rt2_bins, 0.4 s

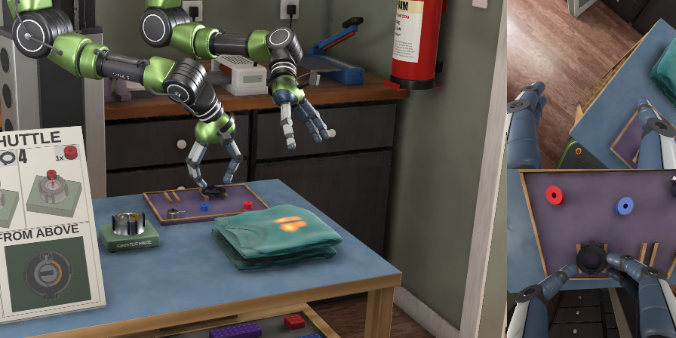R 482 112 907, -1 0 -100, -21 -98 0, 44, tips 0 -31 146, 12 30 147, -12 30 147. L 545 321 983, 53 11 -84, 36 -93 10, 126, tips 0 75 145, 12 -74 147, -12 -74 147. Base. Camera 1860 -840 1497, -75 58 -32, 60 80 3

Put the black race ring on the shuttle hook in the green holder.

0 128 128 120 128 126 128 167 128 128 128 128 128 128 128 128 128 128 128 128 128 128 128 0 128 128 128 128 128 128 128 128 128 128 128 128
